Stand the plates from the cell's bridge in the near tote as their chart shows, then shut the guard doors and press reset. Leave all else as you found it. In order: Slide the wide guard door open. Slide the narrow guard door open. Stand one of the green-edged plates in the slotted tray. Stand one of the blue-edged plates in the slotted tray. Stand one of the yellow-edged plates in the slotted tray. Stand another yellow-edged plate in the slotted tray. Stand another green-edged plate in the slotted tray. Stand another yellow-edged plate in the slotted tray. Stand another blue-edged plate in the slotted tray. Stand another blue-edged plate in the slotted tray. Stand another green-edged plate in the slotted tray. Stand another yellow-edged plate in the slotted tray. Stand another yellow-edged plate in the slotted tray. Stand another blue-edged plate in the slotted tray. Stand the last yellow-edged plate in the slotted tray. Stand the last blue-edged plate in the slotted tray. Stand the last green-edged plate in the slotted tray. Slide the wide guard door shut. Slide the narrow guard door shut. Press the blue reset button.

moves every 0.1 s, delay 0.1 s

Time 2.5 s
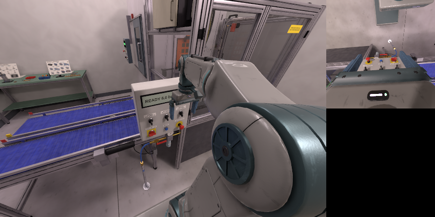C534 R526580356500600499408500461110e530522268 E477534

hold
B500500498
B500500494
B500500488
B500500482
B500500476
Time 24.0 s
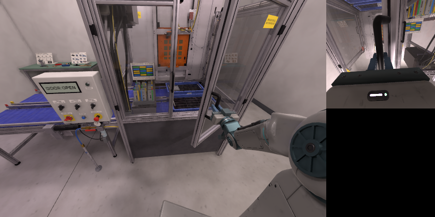C535 R578585374496500600400500496018e552522259 E516535

R541501458500505500500
R542501460499505500500
R543502461499506500500
R545502462500507500500
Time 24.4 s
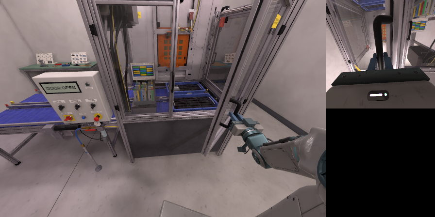C535 R593585359500500600400500500018e551522255 E516535

R547502463500507500500
R548502465499507500500
R550502466499507500500
R551502467499508500500
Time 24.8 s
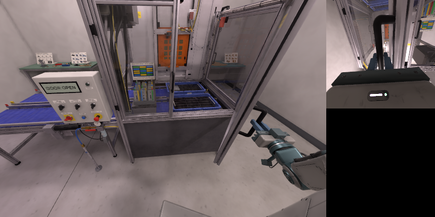C535 R612585345507500600400499507018e554522255 E516535

R552502469499509500500
R554502471499510500500
R554502473499509500500
R554501475500509500500
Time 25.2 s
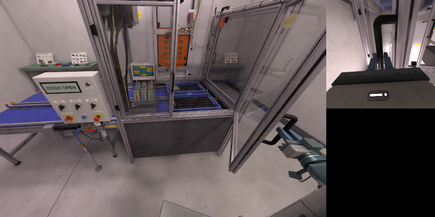C535 R633585333517500599401499517018e562523260 E516535

R552501478500510500500
R542501483499508500500
R530501488499507500500
R516501494
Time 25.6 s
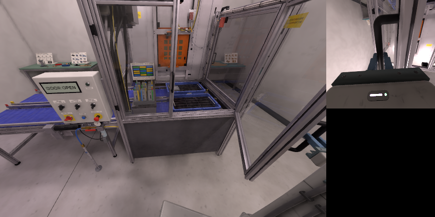C535 R652585324527500596404499527018e571526265 E516535

hold
hold
hold
R501501499500502500524
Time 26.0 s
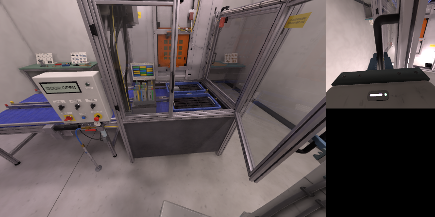C535 R656585323529500596404499529018e573526266 E516535

hold
hold
hold
R497498491498500500500
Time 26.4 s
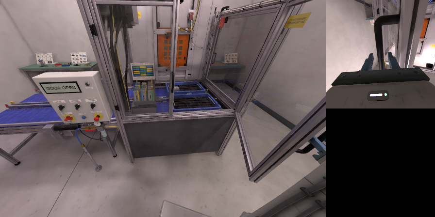C535 R656585323530500595405499530042e573526266 E516535

R492494473494500501500
R481490459491499502500
R467488455490496503500
R452490470491491503500
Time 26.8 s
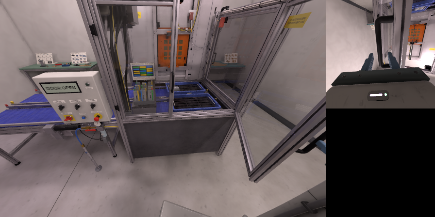C535 R651582311529509595404500529042e566524259 E516535

R440494496494487502500
R434497517497485501500
R433498528499484500500
R437498535500486500500
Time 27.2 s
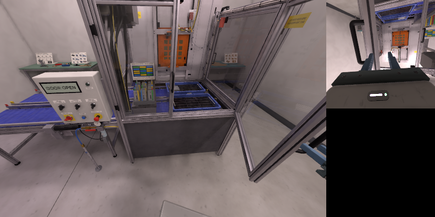C535 R622580312509516598400500509042e544522242 E516535

R442499541501489500500
R447500547501493500500
R453502552502496501500
R457502555502498501500
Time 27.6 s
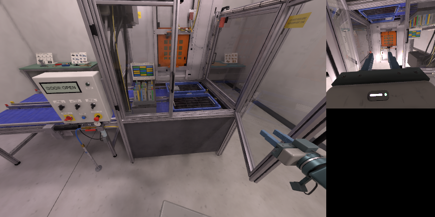C535 R602580328498515599400500498042e538523236 E516535

R459502557502499500500
R459502557503499500500
R459503557503499500500
R460503557502499500500
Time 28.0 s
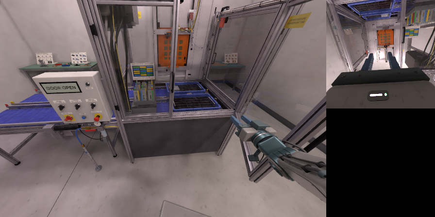C535 R585581351497512599400500497042e540523237 E516535

R459503557502499501500
R458503556503499501500
R459503557503499500500
R459503557503499500500
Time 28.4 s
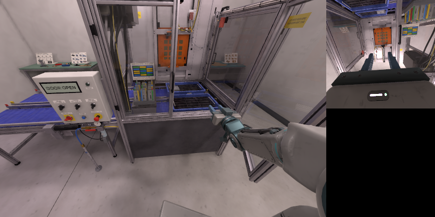C535 R568582375495509599400500495042e546521250 E516535

R459503557
R459503557502499500500
R459503556503499500500
R460503556
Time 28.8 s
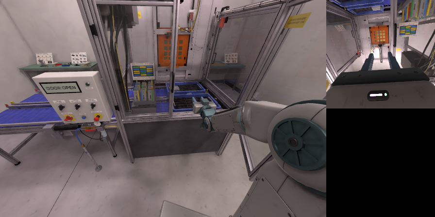C535 R551583398494506600400500494042e551523269 E516535

R459503557502499501500
R459503557503499501500
R461504557503499500500
R465503558
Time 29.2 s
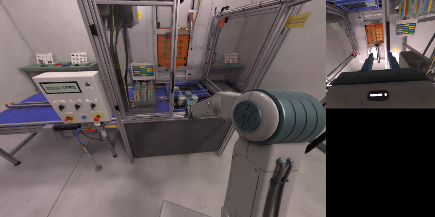C535 R533584425492502600400500492042e550532295 E516535

R471502560502500500500
R480502555
R490502543
R496500526
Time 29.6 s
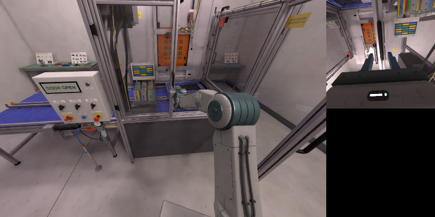C535 R524585445492500600400500492042e547541309 E516535

R499499513
R500501506
hold
hold
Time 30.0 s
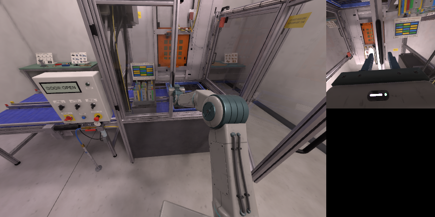C535 R523585451492500600400500492042e546546315 E516535

hold
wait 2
R500500511
R499499522
R497501530
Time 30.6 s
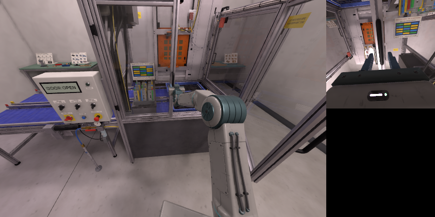C535 R523585455493500600400500493042e546549318 E516535

R497500532
R497499528
R498499522
R499499512
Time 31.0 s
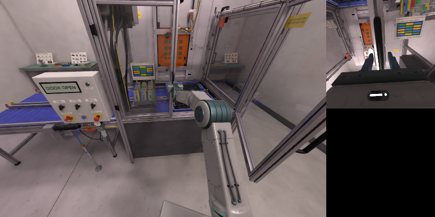C535 R522585466493500600400500493042e544556325 E516535

R500500503500500500460
R501499499500500500460
R500499499500500500479
R500499500
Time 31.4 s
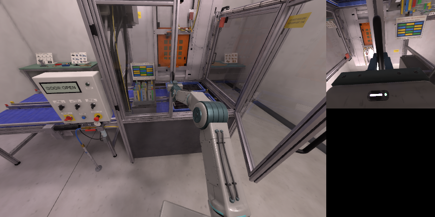C535 R522585468493500600400499493018e543559327 E516535

R500499498
R500499489
R500499477
R498499461
R496500448
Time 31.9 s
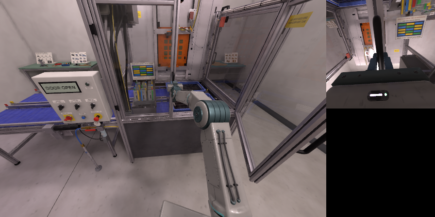C535 R522585464494500600400499494018e543555323 E516535

R493500444
R491500447
R488500448
R485500447500497499500
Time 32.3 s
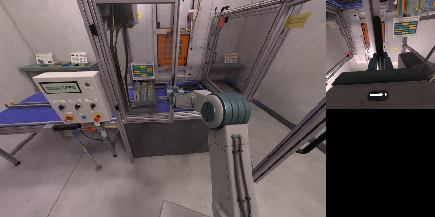C535 R520585442494500600400499494017e544541309 E516535

R481500447
R479500448499497500500
R475500449
R473501450500496500500
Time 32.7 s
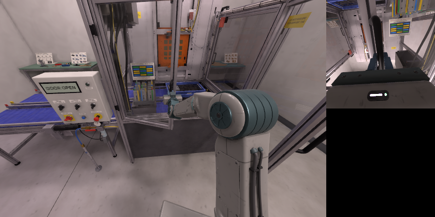C535 R513585420493500600400499493017e542532295 E516535

R469500451
R467501452499495500500
R463501454499495500500
R460501455500494500500
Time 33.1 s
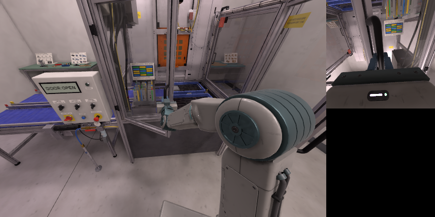C535 R503585399491500600400499491018e539527282 E516535

R457501457500494500500
R454501459500493500500
R452501461500493500500
R450501464500493500500
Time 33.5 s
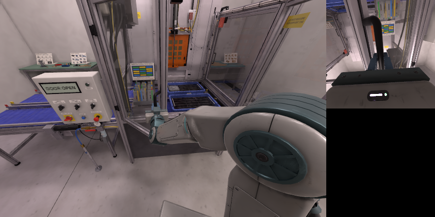C535 R488585380486500599401499486018e537524273 E516535

R448501466500491500500
R447501469499492500500
R445501472499491500500
R445501474500491500500
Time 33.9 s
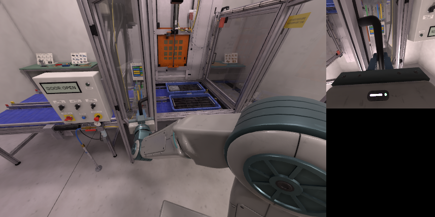C535 R470585364478500598402499478018e534524270 E516535

R445501477500490500500
R449501481500491500500
R458501487500491500500
R470501493500493499500
